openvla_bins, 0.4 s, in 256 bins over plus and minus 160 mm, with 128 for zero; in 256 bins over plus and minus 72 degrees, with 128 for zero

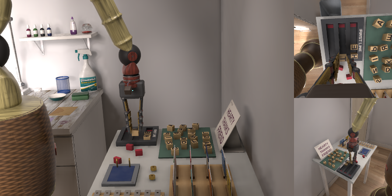R -47 110 1419, 6 96 26, 99 -3 -10, 26. Base. Camera 550, -6 -96 -27

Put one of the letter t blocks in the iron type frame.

129 141 131 128 128 128 46 128 128 128
